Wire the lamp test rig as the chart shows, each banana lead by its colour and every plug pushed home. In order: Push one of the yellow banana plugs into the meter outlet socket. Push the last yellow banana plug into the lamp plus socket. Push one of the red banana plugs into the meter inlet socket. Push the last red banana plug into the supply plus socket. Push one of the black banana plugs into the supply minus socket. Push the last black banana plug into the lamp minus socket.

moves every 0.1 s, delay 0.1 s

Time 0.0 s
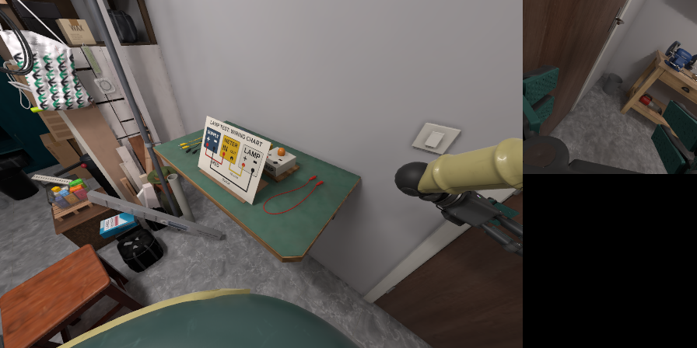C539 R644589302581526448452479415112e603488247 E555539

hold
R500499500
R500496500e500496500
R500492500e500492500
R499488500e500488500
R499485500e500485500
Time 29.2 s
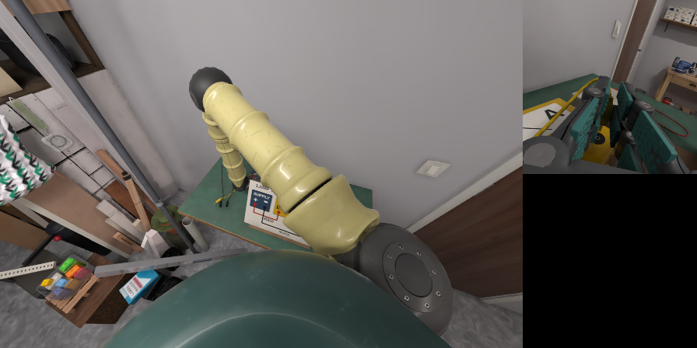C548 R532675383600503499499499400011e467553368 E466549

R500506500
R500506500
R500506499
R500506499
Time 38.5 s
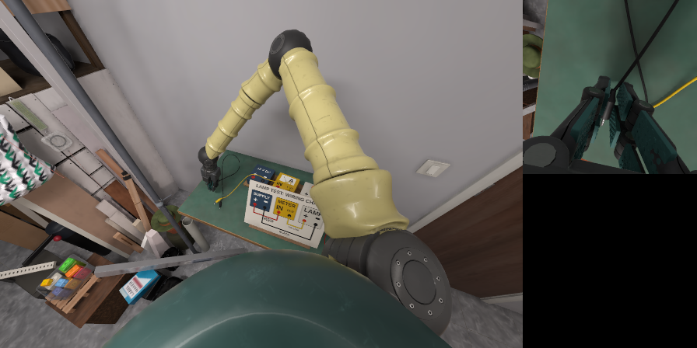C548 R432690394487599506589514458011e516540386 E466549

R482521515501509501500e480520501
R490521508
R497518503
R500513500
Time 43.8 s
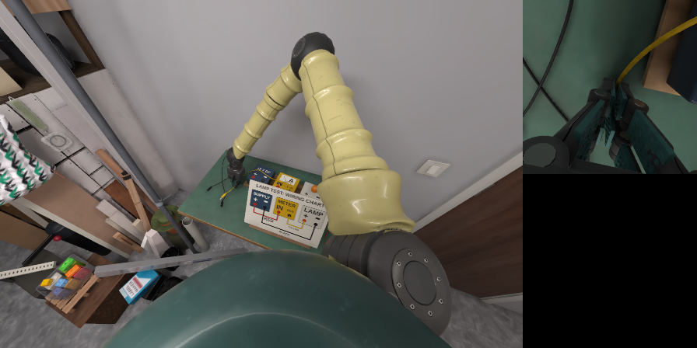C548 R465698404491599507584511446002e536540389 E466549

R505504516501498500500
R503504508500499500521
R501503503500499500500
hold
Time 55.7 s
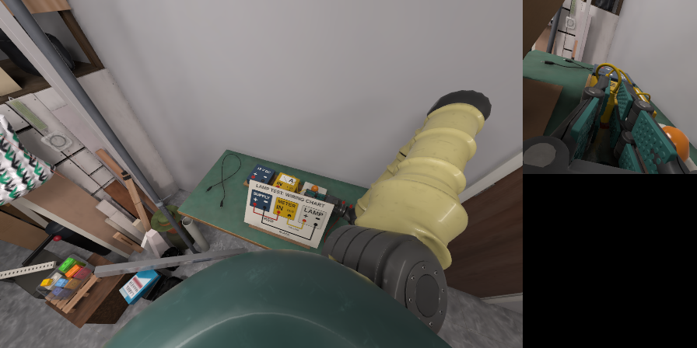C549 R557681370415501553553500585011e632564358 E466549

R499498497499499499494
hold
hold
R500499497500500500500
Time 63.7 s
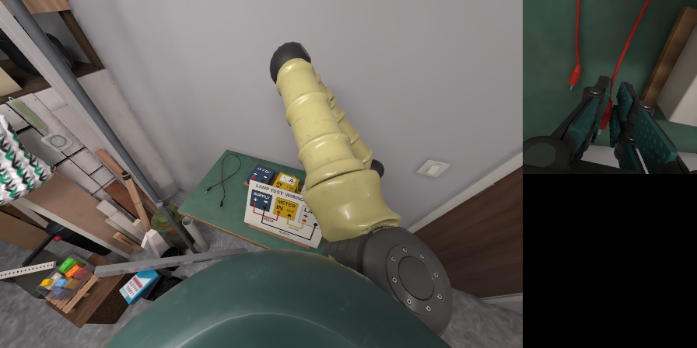C548 R604681370499599516411492545011e520545389 E466549

R479444512518476488500e456475479
R474453515513477483500e450467472
R469462517507480479500e446460463
R466473519500483477500e438465456
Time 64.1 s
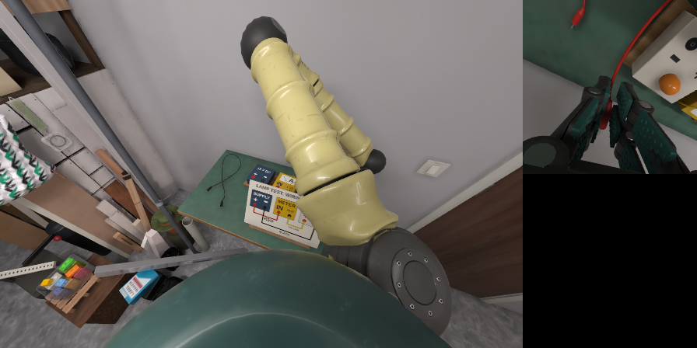C549 R594659375509592537401505511011e501531379 E466549

R465481519495486475500e432476451
R462484521492487473500e432481446
R459485523489487472500e438482443
R458485523487487472500e449484445
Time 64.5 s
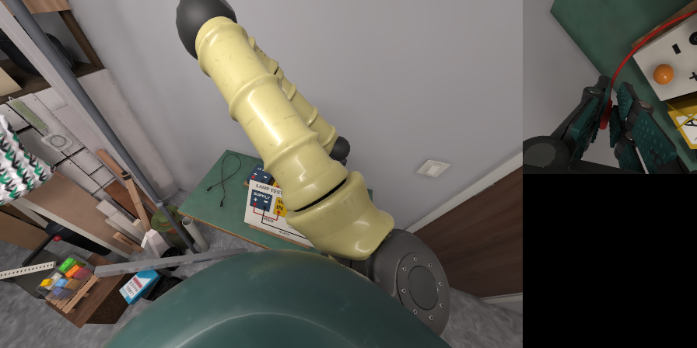C548 R579650384534587535409541488011e474519359 E466549

R458485523485488472500
R458487522484488472500
R459491520482488473500
R460496516481488474500
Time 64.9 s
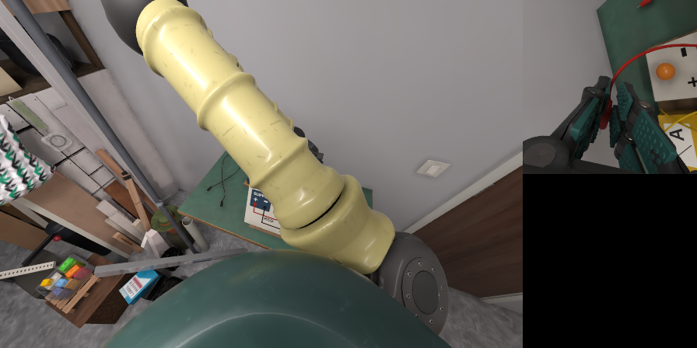C548 R561644394563573525438567459011e458512339 E466549

R462503511479488475500e511494507
R462510506476488476500
R462516501474488477500e506516521
R463519498473489478500e505523525
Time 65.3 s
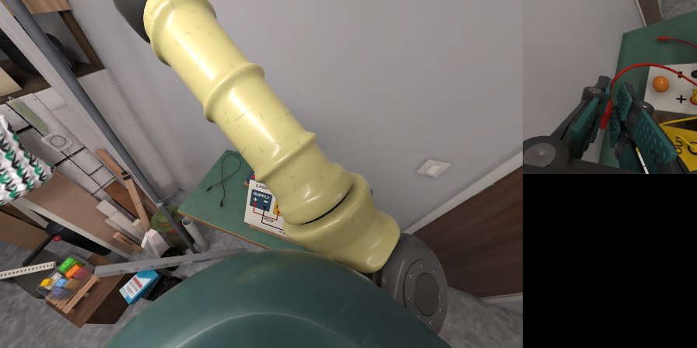C548 R544646398583553518474564428011e462508340 E466549

R464520497472490478500e498532523
R466521496471492479500
R467523495472494480500
R470524494475496481500
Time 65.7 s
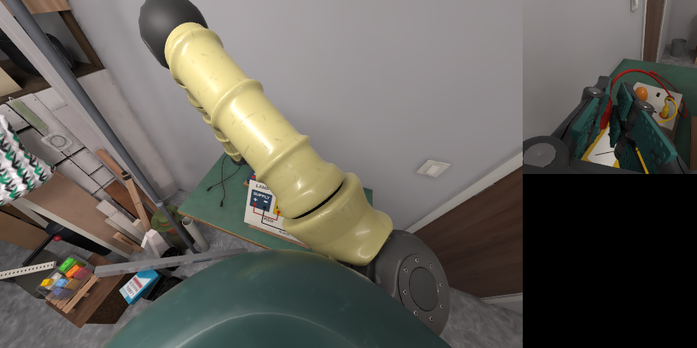C548 R528654397594531512501532405011e461520349 E466549

R477527492480498483500
R486529491486499485500e487550510
R493528490491499488500e497543514
R497525490495499491500e504535516
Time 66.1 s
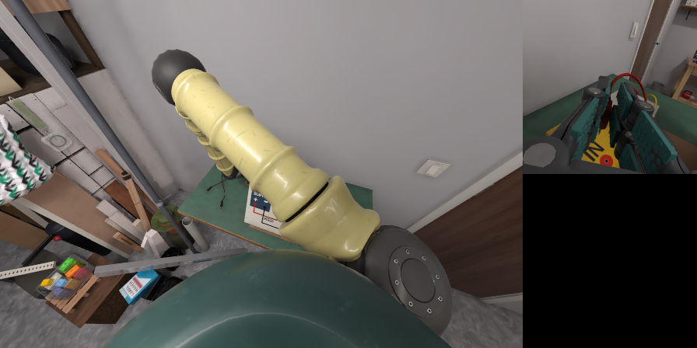C548 R520665393599510509509504400011e455541354 E466549

R499518493498500494500e503526511
R500511495499500496500e499517504
R499505497
hold
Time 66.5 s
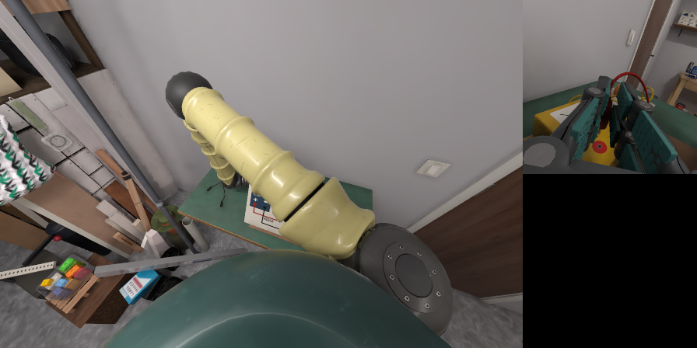C548 R519672390600502509509500400011e456553358 E466549

hold
hold
R502502498
R503504495
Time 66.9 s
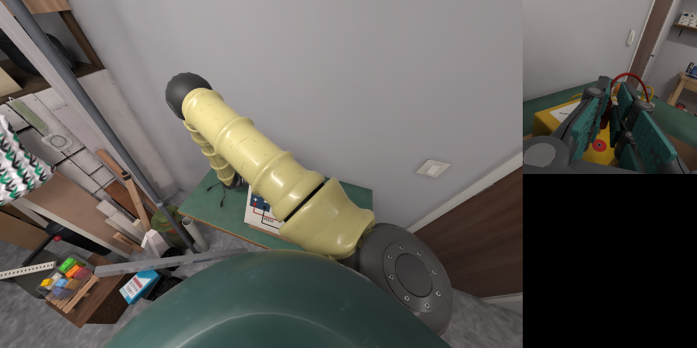C548 R519673390600502509509500400011e455553358 E466549

R502506496
R500507499
R500508500
R500508500
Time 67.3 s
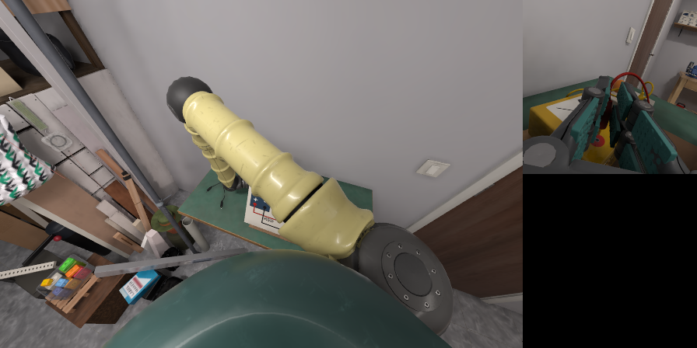C548 R520675389600502509509500400011e455556358 E466549

R500507500
R500506500
R500505500
hold
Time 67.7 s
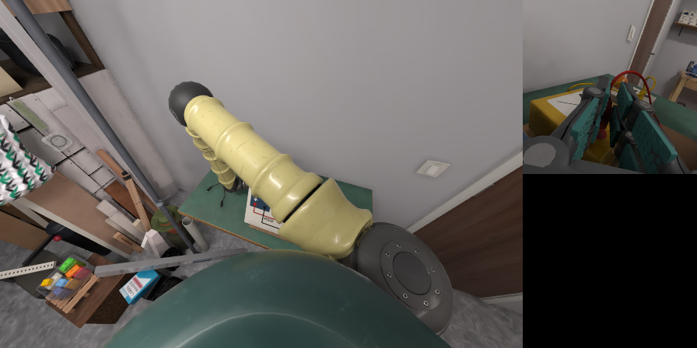C548 R520678389600502509509500400011e455559359 E466549

hold
hold
R501501500
R500504500
R500506500
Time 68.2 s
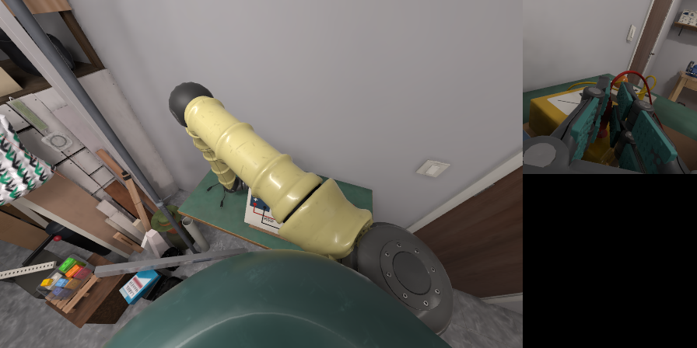C548 R520678389600502509509500400011e455559359 E466549

R500506500
R501507500
R501509501
R501510501
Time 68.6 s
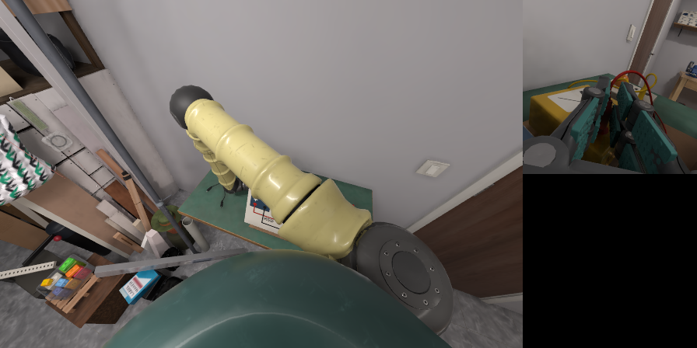C548 R520680389600501509509500400011e455561359 E466549

hold
hold
R501504501
R501502501
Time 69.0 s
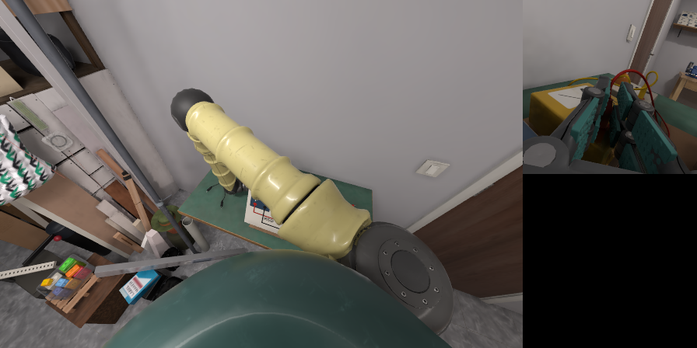C548 R520681390600500509509500400011e455563360 E466549

R501501500
hold
hold
R500500500500500501516
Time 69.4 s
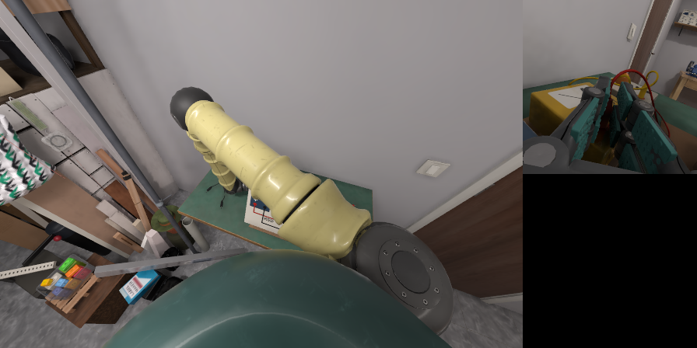C548 R520681389600501509509500400011e454562359 E466549

hold
hold
R500499500
R500499500
